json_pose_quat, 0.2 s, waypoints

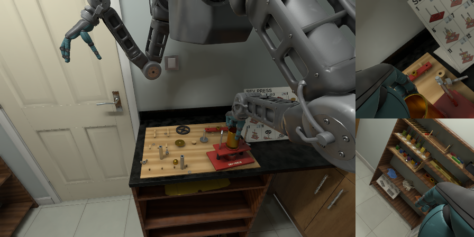R 412 -206 1342, 0 0 -100, 100 0 0, 96, tips 15 -12 123, 21 106 124, 4 106 125, -13 107 122. L -145 106 1028, 0 1 -100, 34 94 1, 48, tips 15 -14 125, 24 -77 126, 6 -77 126, -10 -43 55. Base. Camera 295 580 1465, -29 -81 -51, -94 35 -2
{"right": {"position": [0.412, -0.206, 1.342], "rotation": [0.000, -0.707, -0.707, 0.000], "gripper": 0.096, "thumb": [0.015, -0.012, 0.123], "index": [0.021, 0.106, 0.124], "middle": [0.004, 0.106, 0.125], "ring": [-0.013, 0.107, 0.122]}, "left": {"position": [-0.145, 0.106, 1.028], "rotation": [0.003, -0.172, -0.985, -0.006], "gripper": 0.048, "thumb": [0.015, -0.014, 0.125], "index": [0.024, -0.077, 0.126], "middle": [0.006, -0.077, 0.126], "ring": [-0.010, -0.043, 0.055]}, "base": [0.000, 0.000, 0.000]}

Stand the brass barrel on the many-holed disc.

{"left": {"position": [-0.146, 0.103, 1.024], "rotation": [-0.003, -0.172, -0.985, -0.030], "gripper": 0.033, "thumb": [0.016, -0.030, 0.123], "index": [0.023, -0.069, 0.125], "middle": [0.006, -0.069, 0.124], "ring": [-0.010, -0.043, 0.056]}}
